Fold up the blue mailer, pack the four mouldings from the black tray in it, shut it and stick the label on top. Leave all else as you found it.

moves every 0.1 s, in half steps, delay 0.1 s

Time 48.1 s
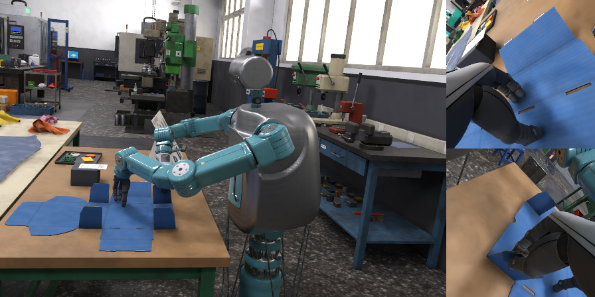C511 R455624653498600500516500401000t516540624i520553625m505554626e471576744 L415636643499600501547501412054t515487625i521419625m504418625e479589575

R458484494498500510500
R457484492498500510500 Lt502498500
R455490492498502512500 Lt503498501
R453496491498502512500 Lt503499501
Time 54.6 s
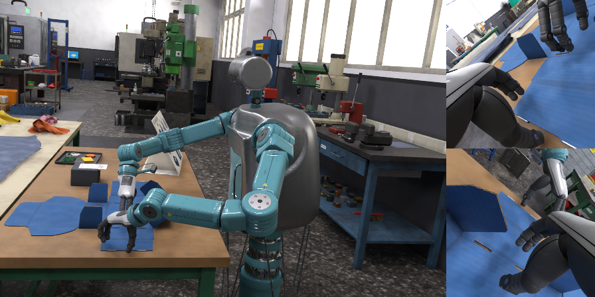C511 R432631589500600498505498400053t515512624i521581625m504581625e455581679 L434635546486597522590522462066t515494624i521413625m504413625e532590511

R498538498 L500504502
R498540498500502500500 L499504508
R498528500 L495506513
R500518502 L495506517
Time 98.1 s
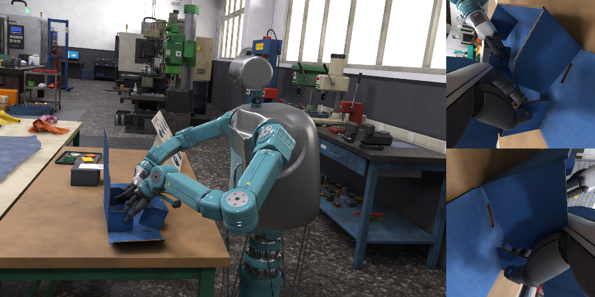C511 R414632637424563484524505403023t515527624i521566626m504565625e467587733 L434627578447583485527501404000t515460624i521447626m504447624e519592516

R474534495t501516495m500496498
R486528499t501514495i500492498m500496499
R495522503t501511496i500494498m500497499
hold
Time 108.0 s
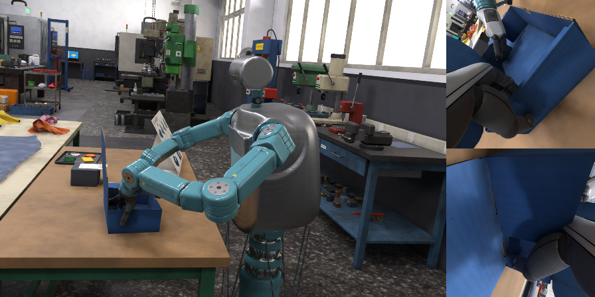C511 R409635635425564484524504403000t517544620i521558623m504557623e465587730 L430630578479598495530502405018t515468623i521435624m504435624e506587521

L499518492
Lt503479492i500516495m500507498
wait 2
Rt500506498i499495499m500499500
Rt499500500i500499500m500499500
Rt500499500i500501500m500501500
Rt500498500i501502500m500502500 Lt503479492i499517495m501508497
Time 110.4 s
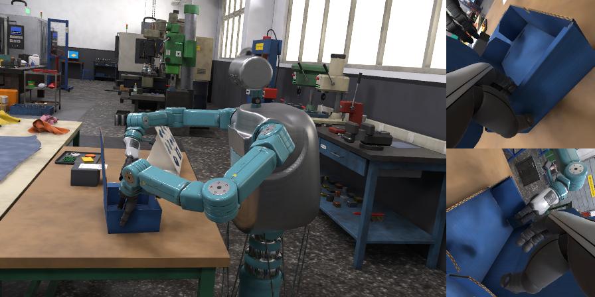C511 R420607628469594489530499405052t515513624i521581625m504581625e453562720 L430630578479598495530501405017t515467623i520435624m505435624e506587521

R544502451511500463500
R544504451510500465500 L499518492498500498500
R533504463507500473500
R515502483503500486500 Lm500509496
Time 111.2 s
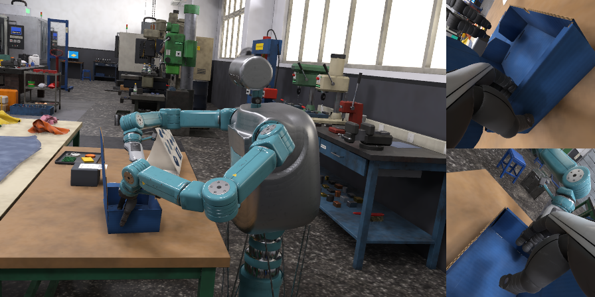C511 R434608616501600497530497405054t515512625i521581625m504581625e450562705 L430630578479598495530501405017t515467623i520435624m504435624e506587521

hold
R496502499
hold
R496502497
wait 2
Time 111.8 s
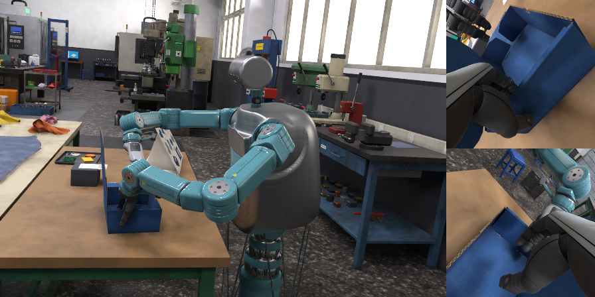C511 R433608616501600497530497405054t515512625i521581625m504581625e450562705 L430630578479598495530501405017t515467623i520435624m504435624e506587521

R520520471
R536540446
R533556451e500522465
R515564472e502526480
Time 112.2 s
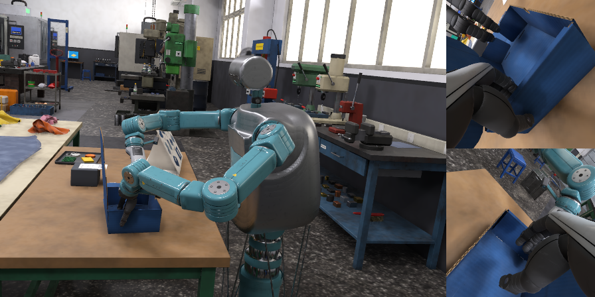C511 R438612610501600498530497405054t515512625i521581625m504581625e450564701 L430630578479598495530501405017t515467623i520435624m504435624e506587521

R506574489e504534489
R501578496
R498574500
R498568500
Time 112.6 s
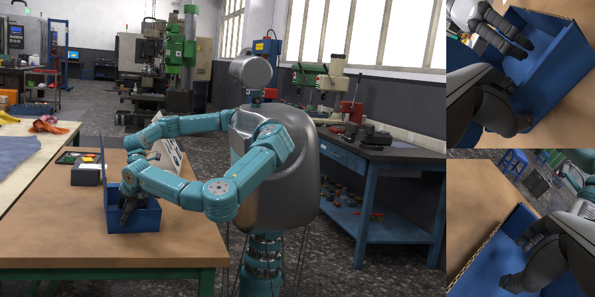C511 R440626607501600498530497405054t515512625i521581625m504581625e451571698 L430630578479598495530501405017t515467623i520435624m504436623e506587521

R498554500
R498538500 L501516494
R498520500 L501512494
L499508494
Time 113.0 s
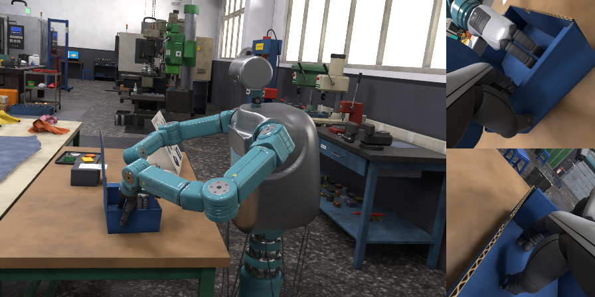C511 R440636607501600497530497405055t516511624i521581625m504581625e452577696 L430630578479598495530501405017t514467623i520435624m504436623e506587521

R500520502 L499504494
R500520502t498502500 L499498494t503480493m500509496
L499494494
L499490496
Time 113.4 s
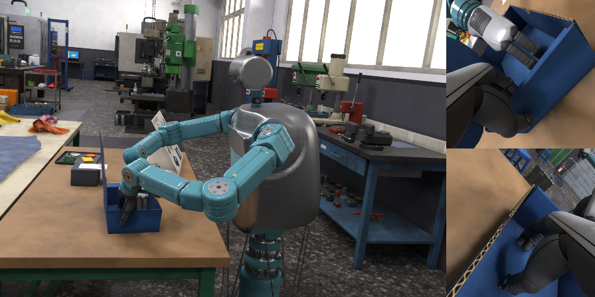C511 R440636607500600499530499404055t516511624i521581625m504581625e452577696 L431630578480598494530501405016t514467623i520435625m504436623e506587521

L496486497
Rt497503500 L496482497t503478492i500517494m501510496
hold
Rt496503500
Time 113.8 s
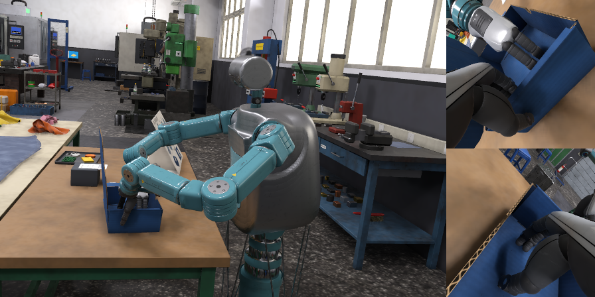C511 R440636606500600499530499404055t517511624i521581625m504581625e452576696 L431629577481598494530500405012t515465623i520438624m504438623e506586521

Rt496504500 Lt502478491i500515495m500509497
hold
Lt501478491i499514495m500509497
Rt495505501
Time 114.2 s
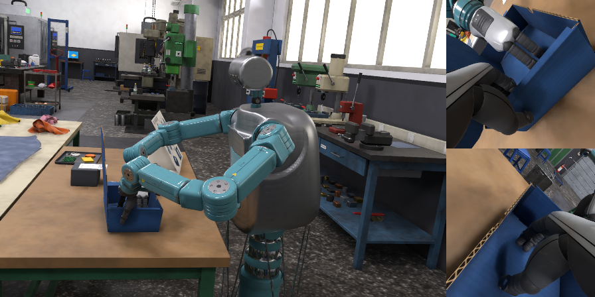C511 R440636606500600499529499404055t516511624i521581625m504581625e452576696 L431628577480598494530500405007t515463623i522441624m504441623e506586521

Rm501501501 Lt502477490i499515494m500509496
hold
Rt496506500
Lt501482493i498510496m501507497
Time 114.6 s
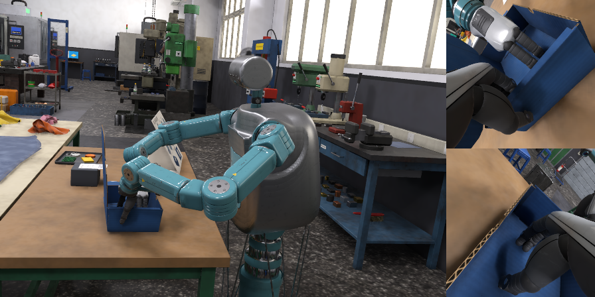C511 R440636606500600499529499404055t516511625i521581625m504581625e452576696 L430628577480598494530500405005t515463623i522443624m504442623e506586521

Rt498504499i500498500m500499500 Lt500494498i499503499m500502499
Rt499507499i500495500m500498500 Lt500501500i500498500m500499500
Rt500509499i500495500m500497500 Lt500501500i501498500m500498500
Rt500507500i500497500m500499500 Lt500501500i500497500m500497500
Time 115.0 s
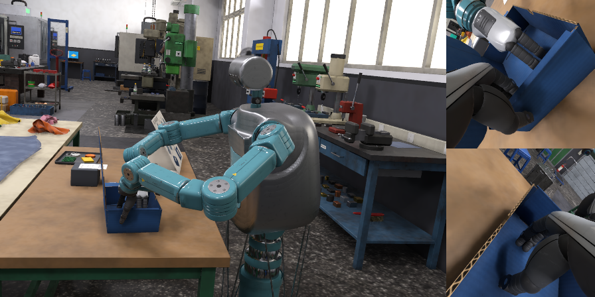C511 R440636607500600499529499404053t516511624i521579625m504580625e452576696 L430628577480598494530501405007t515464623i522443624m504442623e506586521

Rt500506500i499500500 Lt500501499i500497500m500497500
Rt499504500i500502500 Lt500502499
Rt499503500m500501500
Ri500502500 Lt500501500
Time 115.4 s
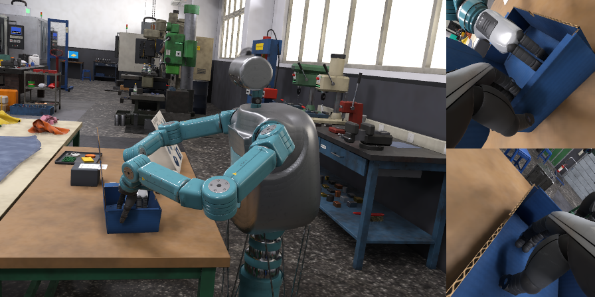C511 R439636607500600499530499404051t516512624i521577625m504579625e452576696 L430627577480598494530500405012t515467623i522440624m504439623e506586521

Rt499502500i500502500 L498512500t500503501i500498501m500498501
L498522500t500503501i500497501m500497502e500500500
Rm500501500 L498526498t500503501i499497501m500497502
L498522498i499498501
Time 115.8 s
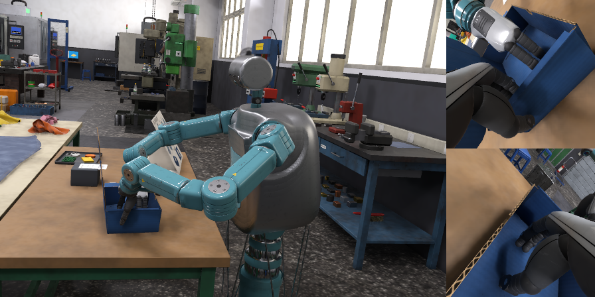C511 R440636607500600499530499404053t516512624i521579625m504580625e452577696 L430629577480598494530500405017t515469623i522438625m504437624e506586521

L500516500m500498501
Ri500501500 Li500499500
hold
Lt501498500i500504500m500503500
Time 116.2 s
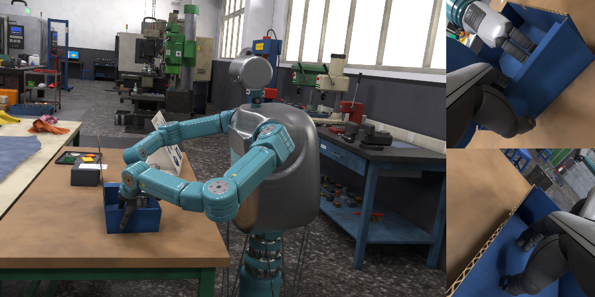C511 R440636607500600499530499404053t516511624i521580625m504580625e452577696 L431632577480598494530500405021t515471624i521435625m504435625e506587521

Lt501496500m500505500
Rt499502500 Li500505500m500505500
Lt500496500i500506500m500505500
Lt500497500i500505500m500505500
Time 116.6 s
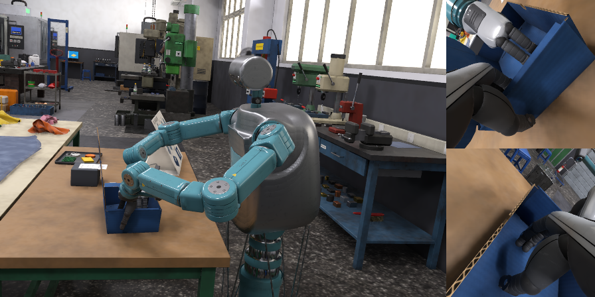C511 R440636607500600499530499404053t516511624i521580625m504580625e452577696 L431632577480598494530500405013t515468624i521440625m504439625e506587521

Rt499502501 Lt500497501i500506500m500505500
Lt500497501i500501500m500506500
Lt500495498i500505498m500502498
Rt499501500i500501500m500501500 Lt501484494i499511495m500505497
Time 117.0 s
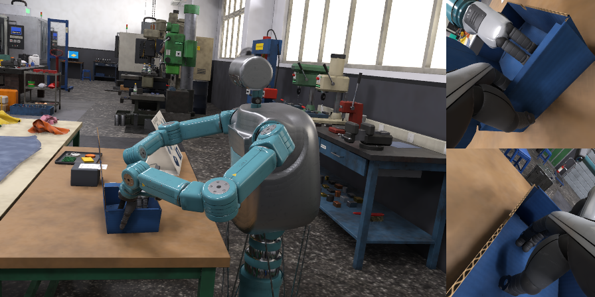C511 R440636607500600499530499404054t516511624i521580625m504580625e452577696 L431632577480598494530500405007t515466625i521443626m504444626e506587521

Rt499502500 Lt503475488i499518492m501508495
R502512502 Lt503473487i498519491m501509495
R500478502t499502501 Lt503473488i498520491m501510495
R500438502t499502501e492466513
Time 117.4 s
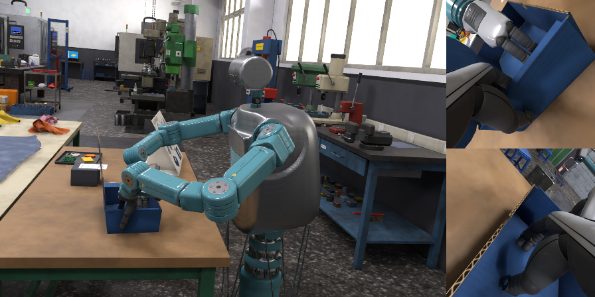C511 R440636607500600499530499405054t515512624i521581625m504581625e452576696 L430632577480598494531500405004t517464624i527446625m505445624e506587521

R500406500e488446512
R503406496
R506422481496500497500
R514442460492500497500 Lt506472487
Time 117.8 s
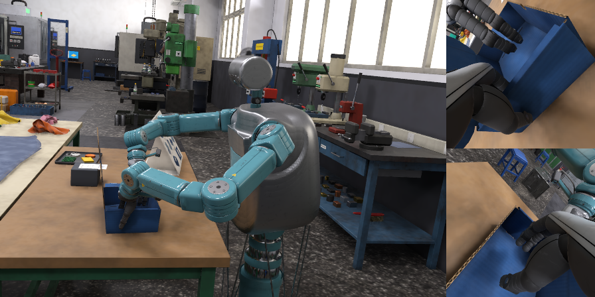C511 R440618606500600497530497405053t515513625i521581625m504581625e450568698 L430632577480598494530500405004t513464624i517446625m505445625e506587521

R522468435491500496500
R524486423489500496500
R516496446
R506500479496500499500
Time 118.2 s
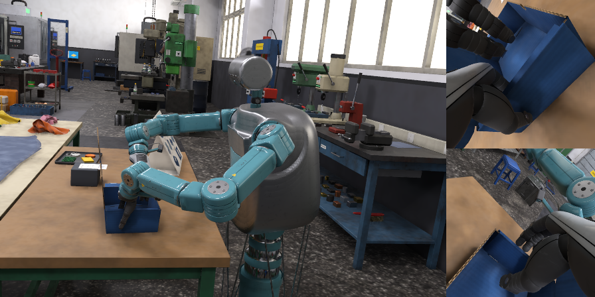C511 R444612593504600491530490405053t515513625i521581625m504581625e450566689 L430632577480598494530500405004t513464624i517446625m505445625e506587521

R500500498
hold
hold
hold
hold
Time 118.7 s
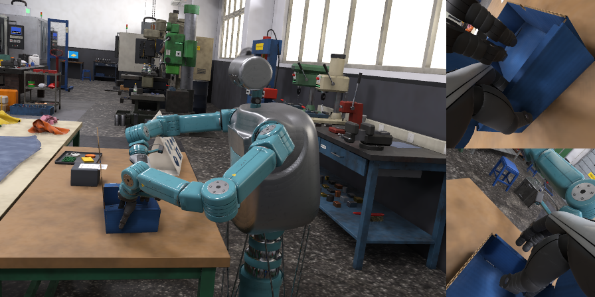C511 R445612591503599490530489405053t515513625i521581625m504581625e450567688 L430632577480598494530500405004t513464624i517446625m505445625e506587521

R502500502
hold
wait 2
Rt505501500i500504500m500501500
Rt529515499i501516499m500512502
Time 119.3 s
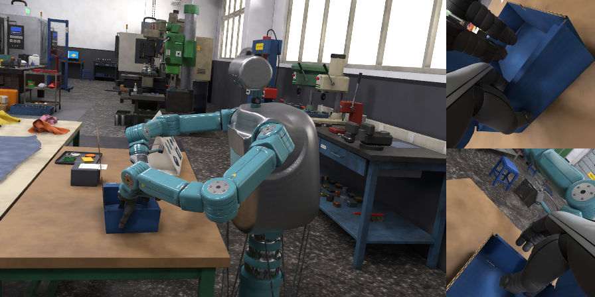C511 R445612592503599490530489405053t515513625i521581625m504581625e450567688 L430632577480598494530500405004t513464624i517446625m505445625e506587521

Rt550539486i503537491m500537499 Lt507472487i503520491m499509496
Rt549561469i504548481m500558487
Rt521570456i504542476m500551481
Rt490556462i503525481m500529483 Li501519491m501508497
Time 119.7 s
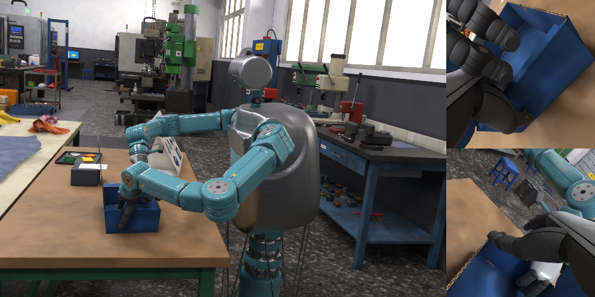C511 R445612592503599490530489405054t572559605i524625613m504630621e450567688 L430632577480598494530500405004t514464624i519446625m503445625e506587521

Rt483531479m500511491
Rt491509495i500496503m500502498
Rt499496506i498455520m500481512
Rt497483516i495413503m501425515
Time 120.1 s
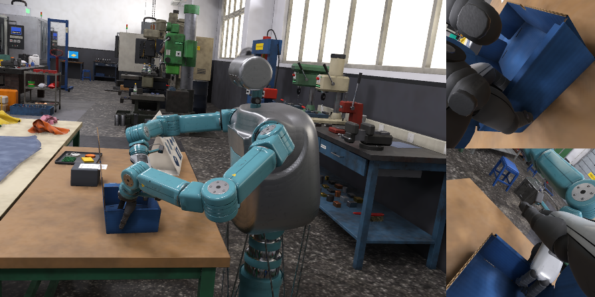C511 R445612592503599490530489405028t560601577i526640600m504648608e450567688 L430632577480598494530500405004t514464624i520446625m504445625e506587521

Rt486474521i495413461m501397478
Rt477472517i497449446m501420443
Rt479482510i499487462m501466447
Rt489489504
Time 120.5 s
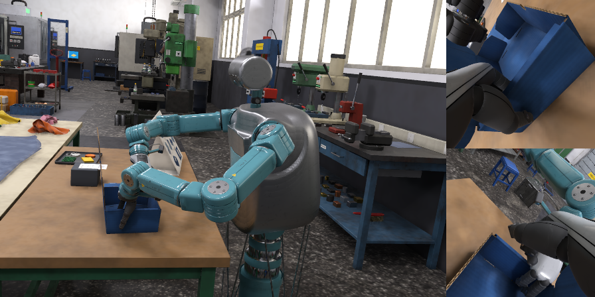C511 R445612592504599490530489405000t542573600i521542571m505540580e450567688 L430632577480598494530500405004t514464624i520446625m504445625e506587521

Rt496496501i500500496m500500493
Rt499497500m500501495
R502508490e500496490 Lt506476490i500516493m501506497
R507524471 Lt505479491i500514494
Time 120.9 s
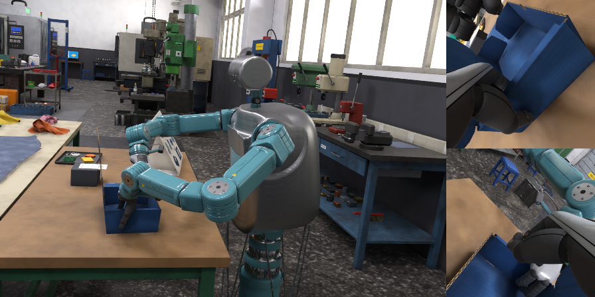C511 R445612592504599490530489405000t535567602i521542564m506540565e450567688 L430632577480598494530500405004t514464624i520446625m504445625e506587521

R509534461 Lt505481493i500512495m500505498
R508536467 Lt504482494i500511496
R506534481 Lt504483494i500510496m500504498
R503534492 Lt504484494
